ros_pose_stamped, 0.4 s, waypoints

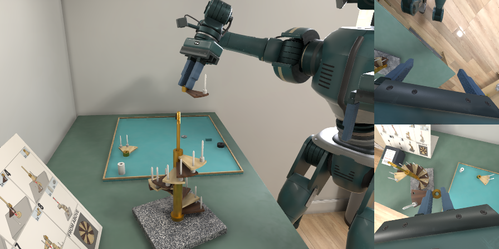R 465 -280 325, 50 0 -86, 0 -100 0, 21. L 379 174 292, 0 0 -100, 0 100 0, 110. Base. Camera 936 307 504, -59 -72 -37, -78 62 2
right_pose: {position: {x: 0.4652, y: -0.2796, z: 0.3250}, orientation: {x: -0.966, y: -0.002, z: -0.260, w: 0.000}}
right_gripper: {position: 0.0213}
left_pose: {position: {x: 0.3786, y: 0.1735, z: 0.2918}, orientation: {x: -0.001, y: 1.000, z: 0.000, w: 0.001}}
left_gripper: {position: 0.1100}
base: {forward: 0.0000, left: 0.0000, turn_left: 0.000}

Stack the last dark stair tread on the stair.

right_pose: {position: {x: 0.5517, y: -0.1789, z: 0.3428}, orientation: {x: -0.936, y: -0.239, z: -0.250, w: 0.063}}
right_gripper: {position: 0.0003}
left_pose: {position: {x: 0.3787, y: 0.1736, z: 0.2918}, orientation: {x: -0.001, y: 1.000, z: 0.000, w: 0.001}}
base: {forward: 0.0001, left: 0.0000, turn_left: 0.000}
